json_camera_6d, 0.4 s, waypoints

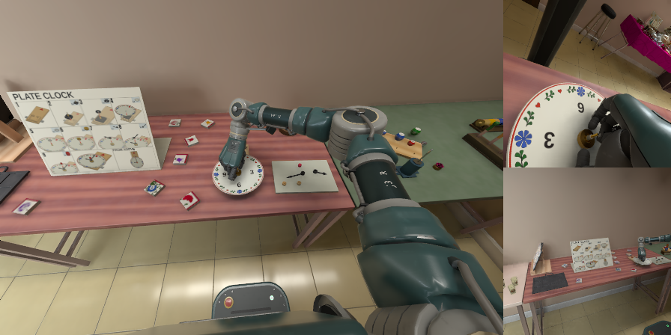R -53 21 627, -1 62 78, -38 72 -58, 17, tips 17 24 107, 17 69 108, 7 44 71, -9 40 62, -22 39 56. Base. Head -5 52. Camera 541, 0 -62 -79
{"arm": {"position": [-0.053, 0.021, 0.627], "rotation": [0.926, 0.302, -0.228, -0.379, 0.724, -0.576], "gripper": 0.017, "thumb": [0.017, 0.024, 0.107], "index": [0.017, 0.069, 0.108], "middle": [0.007, 0.044, 0.071], "ring": [-0.009, 0.040, 0.062], "little": [-0.022, 0.039, 0.056]}, "base": [0.000, 0.000, 0.000], "head": [-0.082, 0.902]}

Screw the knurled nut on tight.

{"arm": {"position": [-0.053, 0.024, 0.627], "rotation": [0.971, -0.184, 0.151, 0.238, 0.770, -0.592], "gripper": 0.017, "thumb": [0.017, 0.024, 0.107], "index": [0.016, 0.069, 0.108], "middle": [0.007, 0.044, 0.074], "ring": [-0.009, 0.039, 0.065], "little": [-0.021, 0.038, 0.058]}, "base": [0.000, 0.000, 0.000], "head": [-0.082, 0.902]}
